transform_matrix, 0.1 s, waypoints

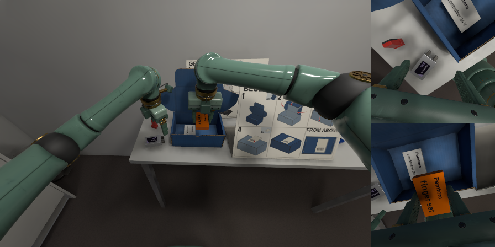R 532 -64 145, 6 0 -100, -1 -100 0, 49. L 532 109 115, 8 -5 -100, -80 -60 -3, 86. Base. Head 0 45. Camera 143 0 511, 71 0 -70, 0 -100 0
right matrix: 0.998 -0.013 0.061 0.532 -0.014 -1.000 0.002 -0.064 0.061 -0.003 -0.998 0.145; gripper: 0.049
left matrix: 0.598 -0.798 0.076 0.532 -0.797 -0.602 -0.048 0.109 0.084 -0.032 -0.996 0.115; gripper: 0.086
base: 0.000 0.000 0.000
head: 0.001 0.782

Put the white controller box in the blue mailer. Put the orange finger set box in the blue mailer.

right matrix: 0.999 -0.022 0.044 0.551 -0.022 -1.000 0.000 -0.044 0.044 -0.001 -0.999 0.135; gripper: 0.039
left matrix: 0.529 -0.846 0.057 0.530 -0.846 -0.532 -0.045 0.118 0.069 -0.024 -0.997 0.110
base: 0.000 0.000 0.001
head: -0.005 0.782
